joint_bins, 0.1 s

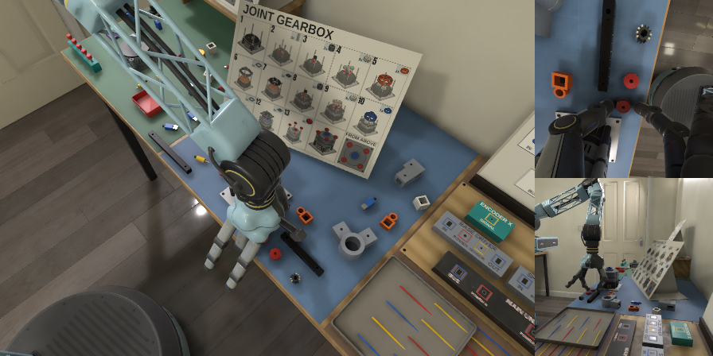R joints -7 60 -54 113 69 48 99, 554 -334 24, -1 -1 -100, -99 13 1, 33, tips 0 -29 176, 30 123 159, 0 27 178, -30 125 157. Torso joints 535. Camera 333 -524 746, 41 31 -86, 58 -81 -2

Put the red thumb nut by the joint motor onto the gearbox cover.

128 128 128 128 128 128 128 42 128 130 128 128 128 128 128 126 128 128 128 128 128
